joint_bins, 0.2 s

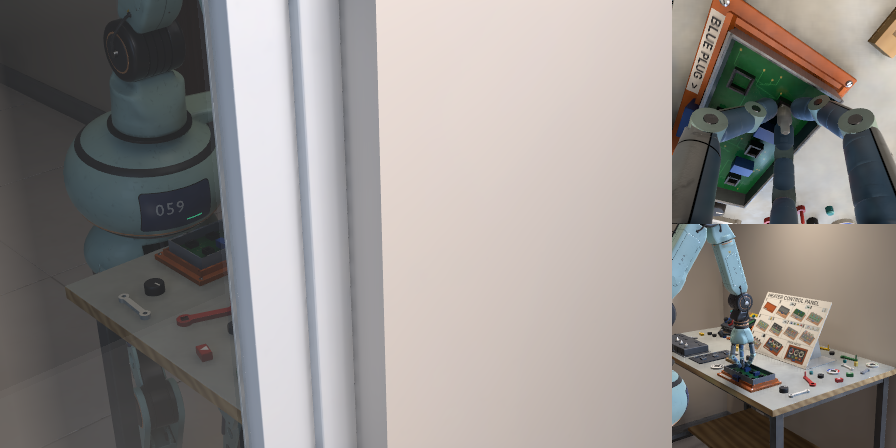R joints -11 16 137 1 15 -5, 304 74 47, 3 4 -100, 97 25 4, 14, tips 0 -15 147, 13 8 146, -13 7 147. Torso joints 251. Base. Camera 1956 -633 905, -80 41 -44, 47 88 -4

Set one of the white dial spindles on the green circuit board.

128 128 128 128 128 128 40 128 127 128 128 128 128 127 129 128 128 128 128 128
